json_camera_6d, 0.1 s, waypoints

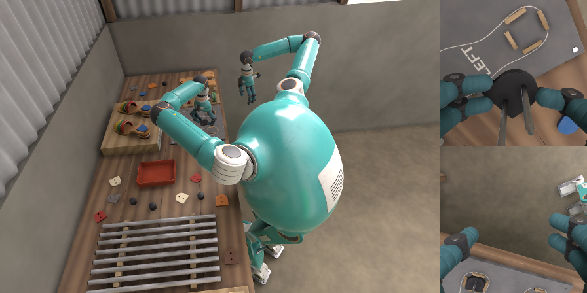R 144 -271 1454, 5 71 70, 47 60 -64, 72, tips 0 -45 146, 12 44 147, -12 44 146. L -81 -120 1344, 3 71 70, 87 32 -37, 38, tips 0 29 129, 12 -27 130, -12 -27 130. Base. Camera 956, -4 -71 -71
{"right": {"position": [0.144, -0.271, 1.454], "rotation": [0.879, -0.366, 0.305, 0.474, 0.604, -0.641], "gripper": 0.072, "thumb": [0.000, -0.045, 0.146], "index": [0.012, 0.044, 0.147], "middle": [-0.012, 0.044, 0.146]}, "left": {"position": [-0.081, -0.120, 1.344], "rotation": [0.488, -0.623, 0.611, 0.872, 0.323, -0.368], "gripper": 0.038, "thumb": [0.000, 0.029, 0.129], "index": [0.012, -0.027, 0.130], "middle": [-0.012, -0.027, 0.130]}, "base": [0.000, 0.000, 0.000]}

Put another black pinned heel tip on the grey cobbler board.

{"right": {"position": [0.144, -0.271, 1.453], "rotation": [0.879, -0.367, 0.304, 0.473, 0.605, -0.640], "gripper": 0.071, "thumb": [0.000, -0.045, 0.146], "index": [0.012, 0.044, 0.147], "middle": [-0.012, 0.044, 0.146]}, "left": {"position": [-0.069, -0.117, 1.367], "rotation": [0.590, -0.583, 0.559, 0.807, 0.401, -0.434], "gripper": 0.024, "thumb": [0.000, 0.022, 0.127], "index": [0.012, -0.020, 0.128], "middle": [-0.012, -0.020, 0.128]}, "base": [0.000, 0.000, 0.000]}
